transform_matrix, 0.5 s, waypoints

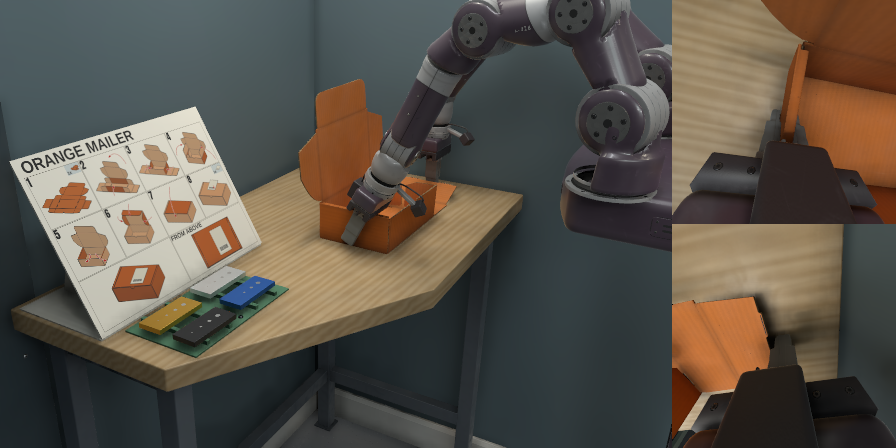R 535 -280 14, 1 0 -100, 0 -100 0, 0. L 538 121 22, 44 0 -90, 1 -100 0, 13. Base. Camera -79 1246 582, 46 -80 -39, -86 -51 1
right matrix: 1.000 -0.002 0.011 0.535 -0.002 -1.000 0.003 -0.280 0.011 -0.003 -1.000 0.014; gripper: 0.000
left matrix: 0.897 0.007 0.441 0.538 0.005 -1.000 0.004 0.121 0.441 -0.002 -0.898 0.022; gripper: 0.013
base: 0.000 0.000 0.000

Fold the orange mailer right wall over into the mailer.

right matrix: 1.000 -0.002 0.013 0.535 -0.002 -1.000 0.002 -0.266 0.013 -0.002 -1.000 0.043
left matrix: 0.891 0.010 0.454 0.540 0.009 -1.000 0.004 0.120 0.454 0.001 -0.891 0.016; gripper: 0.004
